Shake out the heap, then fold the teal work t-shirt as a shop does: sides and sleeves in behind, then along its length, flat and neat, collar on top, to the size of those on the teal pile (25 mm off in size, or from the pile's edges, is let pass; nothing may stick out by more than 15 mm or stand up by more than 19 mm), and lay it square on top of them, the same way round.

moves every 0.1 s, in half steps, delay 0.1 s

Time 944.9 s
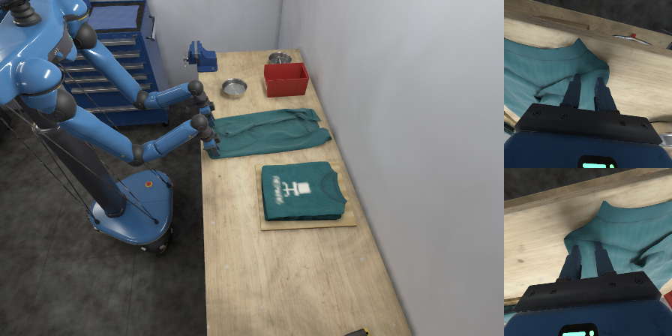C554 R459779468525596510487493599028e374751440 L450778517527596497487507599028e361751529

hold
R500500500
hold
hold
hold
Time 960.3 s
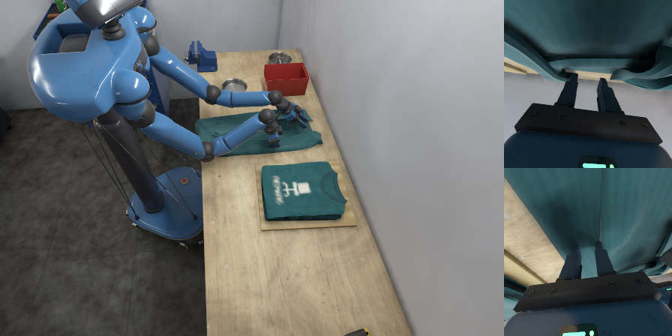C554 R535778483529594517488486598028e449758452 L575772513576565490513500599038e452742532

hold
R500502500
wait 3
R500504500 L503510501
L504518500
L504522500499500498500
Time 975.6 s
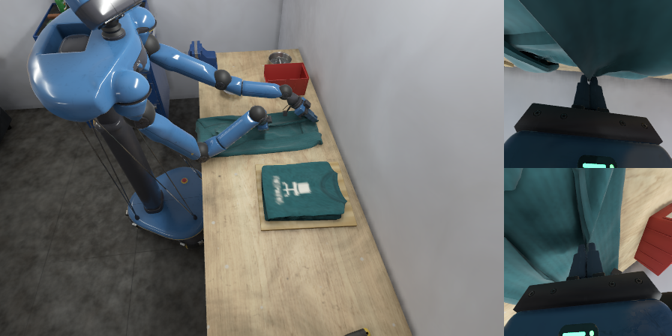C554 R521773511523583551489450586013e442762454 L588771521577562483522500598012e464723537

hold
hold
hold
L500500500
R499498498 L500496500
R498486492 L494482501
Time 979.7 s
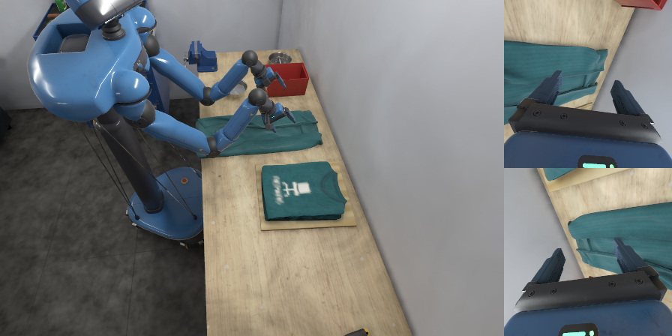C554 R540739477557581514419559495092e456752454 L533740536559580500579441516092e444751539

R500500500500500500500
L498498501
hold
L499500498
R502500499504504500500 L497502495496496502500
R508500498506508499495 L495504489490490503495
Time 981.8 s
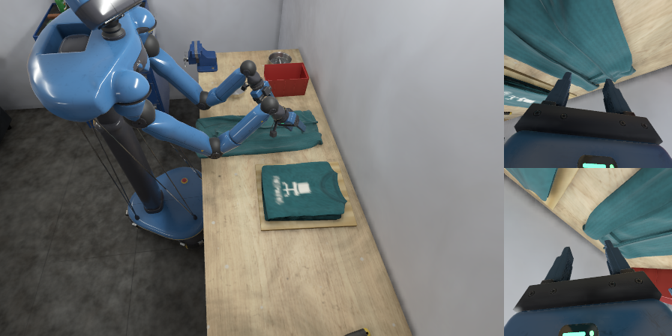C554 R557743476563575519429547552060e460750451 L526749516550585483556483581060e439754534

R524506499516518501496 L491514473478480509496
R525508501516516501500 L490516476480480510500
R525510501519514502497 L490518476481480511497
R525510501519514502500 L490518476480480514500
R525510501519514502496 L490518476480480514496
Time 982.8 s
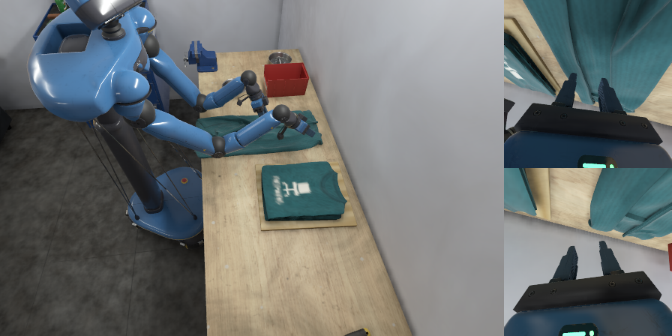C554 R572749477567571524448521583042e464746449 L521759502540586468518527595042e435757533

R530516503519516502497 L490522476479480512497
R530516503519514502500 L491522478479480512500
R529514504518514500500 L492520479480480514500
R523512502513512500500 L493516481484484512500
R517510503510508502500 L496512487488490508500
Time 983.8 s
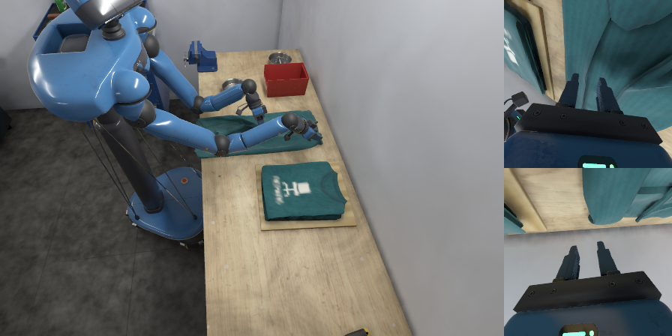C554 R583755478569567527463500593035e467742448 L518767494535583456489550586035e431760533

R498498501500500500497
hold
hold
hold
L502504495
L505508487
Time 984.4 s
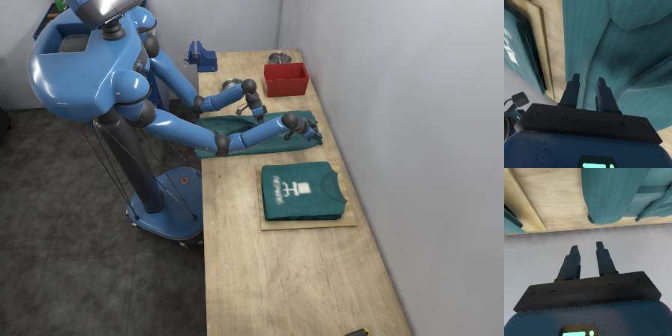C554 R582755478569567528463500593032e467742448 L518767493535583456489550586032e431760533

L508514480
L509520478
L506524479
L504524485
L500522491
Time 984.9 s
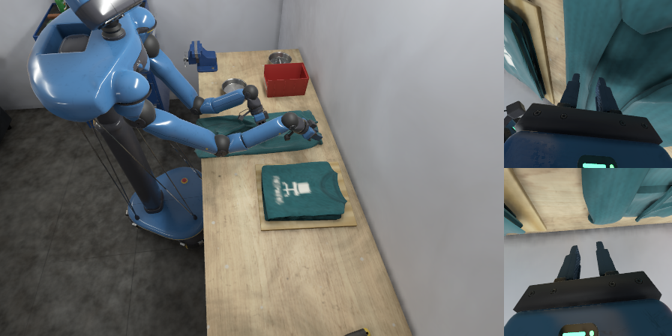C554 R582755478569567528463500593032e467742448 L520773488535583456489550586032e431760531

L499516494
L498510496
hold
L500500500
hold
L500498500
hold
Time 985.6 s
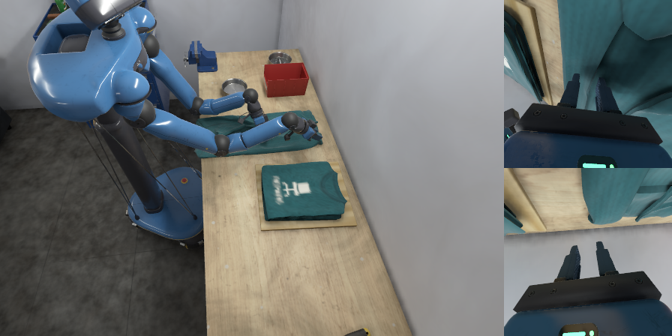C554 R582755478569567528463500593032e467742448 L521776487535583456489550586032e430761531

L499500498500500500493
L501500497
L501502497500500500483
L499504498
L499506503500500500468
L499506507
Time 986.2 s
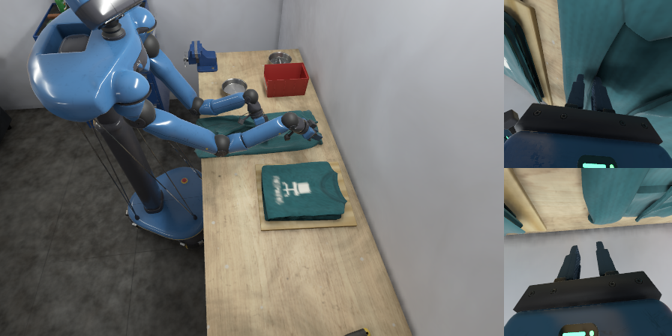C554 R582755478569567528463500593032e467742448 L521777487535583456489550586011e430761530

L499506507
hold
L499502503
hold
hold
R500500500
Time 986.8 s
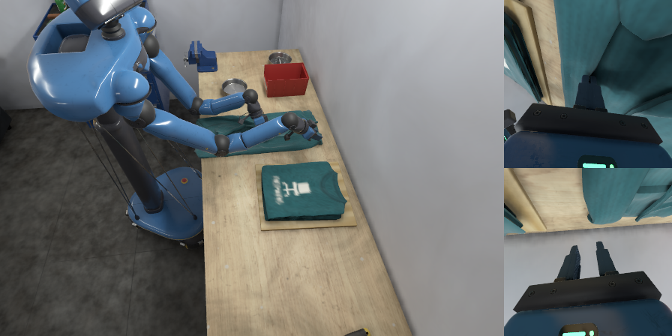C554 R582755478569567528463500593032e467742448 L521777488535583456489550586002e429761531

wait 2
L500496500502500499500
L499488498
L498478496
L496472497
L496468497
L495468498
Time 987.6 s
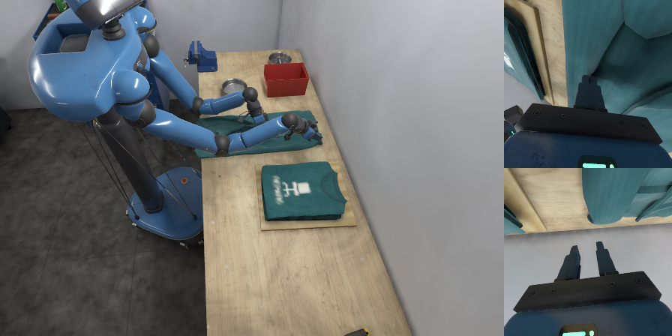C554 R583755478569567528463500593032e467742448 L520773487536583457489550586002e430761531

L495470498
L494470501
L496474500
L496482500
hold
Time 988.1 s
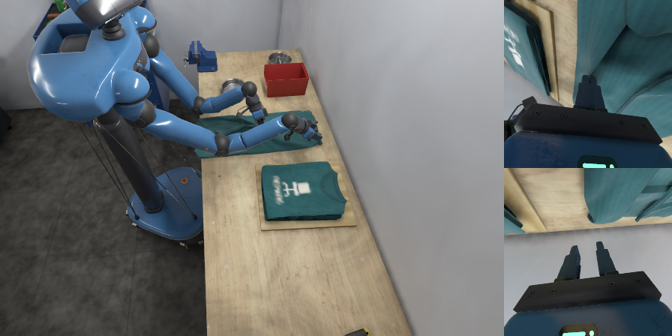C554 R582755478569567528463500593032e467742448 L519765487536583457489550586002e432759530

L498498501
hold
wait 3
L499500507
L500500513
L501502520
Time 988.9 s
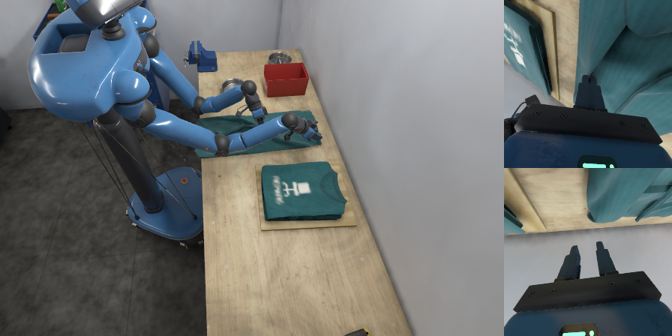C554 R582755478569567528463500593032e467742448 L519764488536583457489550586002e433759530

L500508522501500502500
L502516521
L502522517
L502524513
L503526510
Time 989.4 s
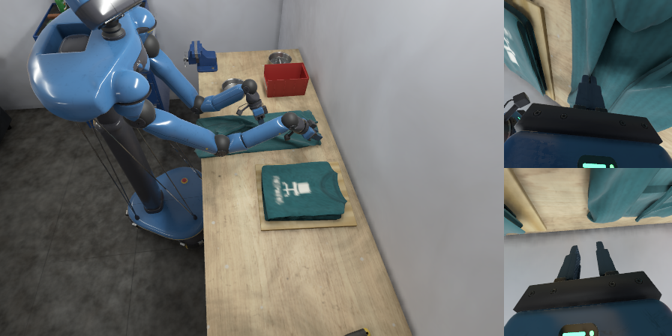C554 R582755478569567528463500593032e467742448 L519768493535583457489549586002e431760532

L502526508
L501526506
L500522504
L499516503
L500508500
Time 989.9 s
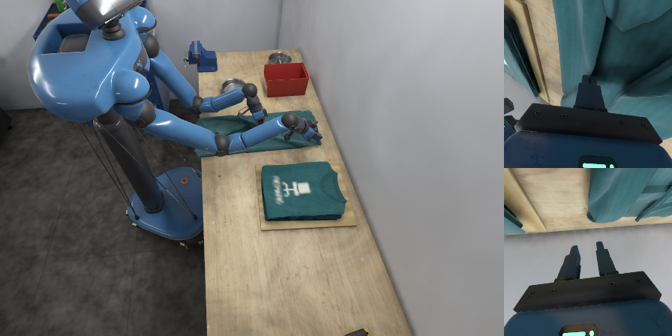C554 R582755478569567528463500593032e467742448 L519775495535583457489549586002e429762534

hold
hold
hold
L500492496497500499522
L498486492
L499488494
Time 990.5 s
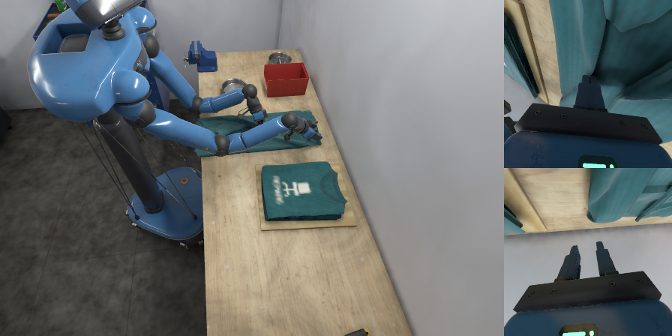C554 R582755478569567528463500593032e467742448 L519775495535583456489550586002e428762534

hold
hold
hold
hold
hold
L497484508
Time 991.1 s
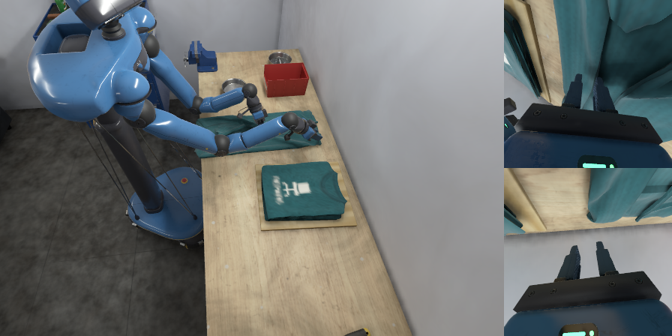C554 R582755478569567528463500593032e467742448 L519774494535583456489550586024e429762534

L495468518502500499505
L495452531509504496500
L500444540515508490512
L504444545520510486500
L506452544522514485507
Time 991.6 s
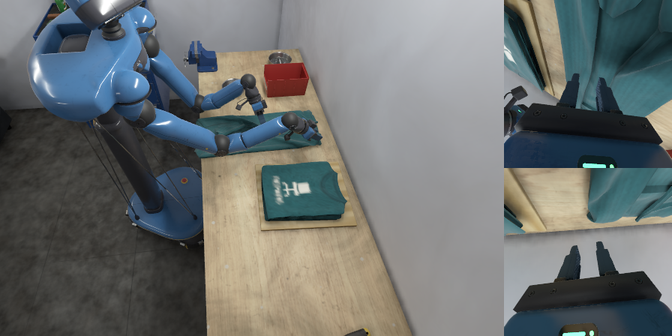C554 R582755478569567528463500593032e467742448 L519763502538584461495544590036e432760535

L508460539522516485500
L510470533522518487504
L508476530522520489500
L509478527522520489504
L507482523522520489500
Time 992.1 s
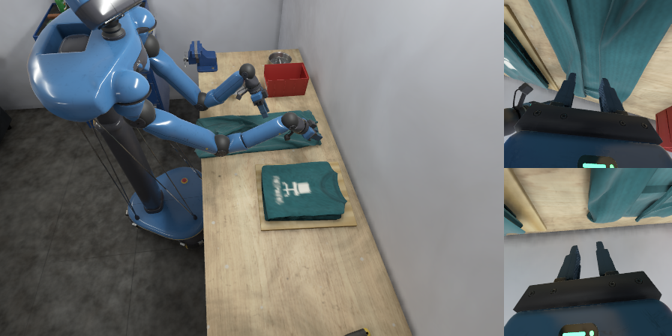C554 R582755478569567528463500593032e467742448 L521754511543586472515524596049e436757536

L509484522522520489505
L508484521522522489500
L508486521520522490504
L508486521519520489500
L510486520521520488504
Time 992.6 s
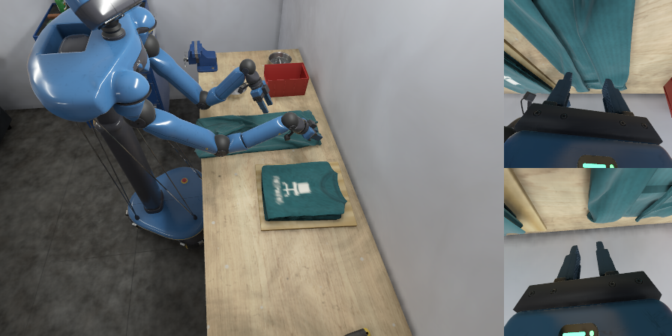C554 R582755478569567528463500593032e467742448 L524750517547586480536502593058e439755536

L509488518522522489500
L509488518522522489504
L511488519522520489500
L511488519520520490505
L509488518521522492500
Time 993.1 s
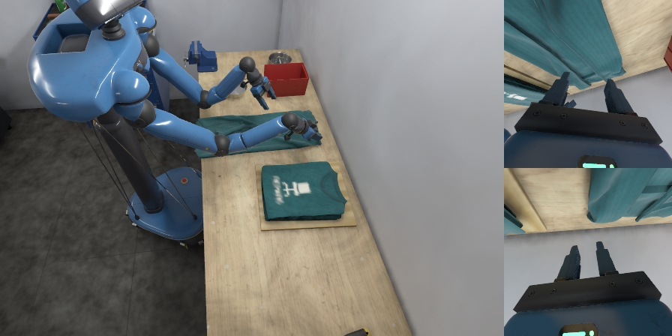C554 R582755478569567528463500593032e467742448 L526746523552584487553480582071e440754536

L510488520522522494504
L510490520522522494500
L511490517522522496504
L511488517521522497500
L511488517521522497505
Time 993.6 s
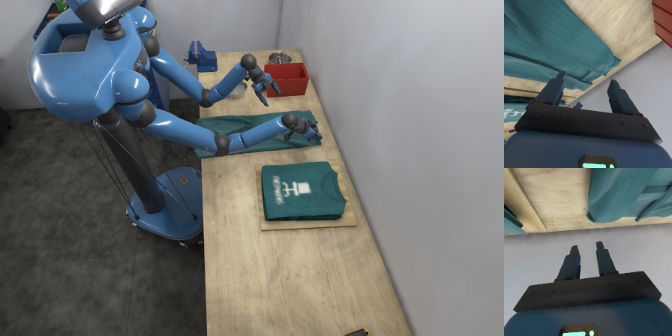C554 R582755478569567528463500593032e467742448 L529743528554584492568462563079e442752537

L511492517522522496500
L511492517522522494504
L511490517520522495500
L512490516521522497504
L512492516522522496500
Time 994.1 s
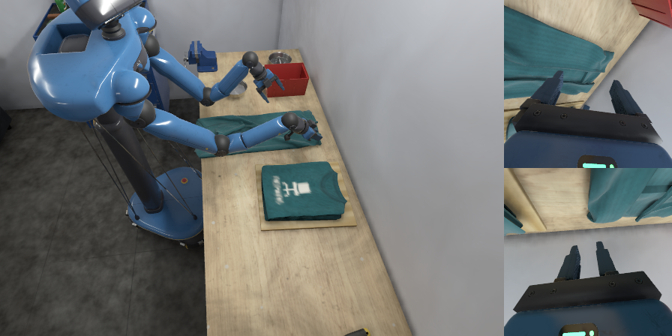C554 R582755478569567528463500593032e467742448 L532741533557582497577448538092e444751538

L512492516522522496500
L511494513516518497500
L507496510512512497500
hold
L500498500502502499500
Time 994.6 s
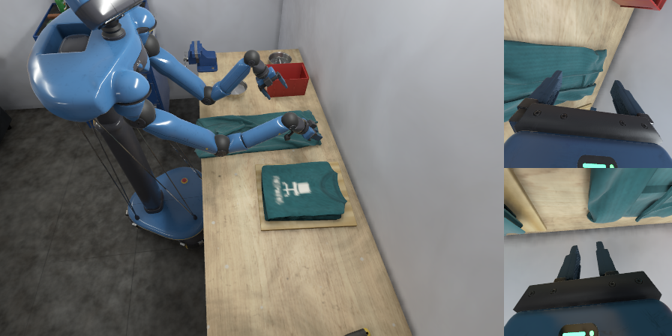C554 R582755478569567528463500593032e467742448 L535740536559581501580442516092e445750539

hold
hold
R500500500 L505500502496494500500
R501502502 L512502503490488498494
R502502504498502501500 L520504504487482495500
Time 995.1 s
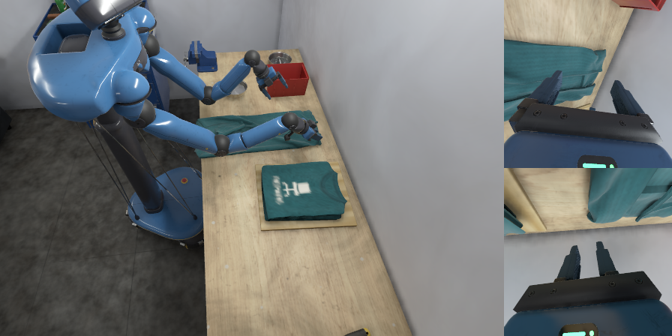C554 R583755478569567528464500593032e467742448 L536739536559581501579442519092e446749539

R503504505 L525504506483478497488
R501504506500502500500 L528506507482476495500
R500506504500502500500 L528508507482476495495
R502506504498502501500 L527510505480476496500
R502506504 L529508506479476494494
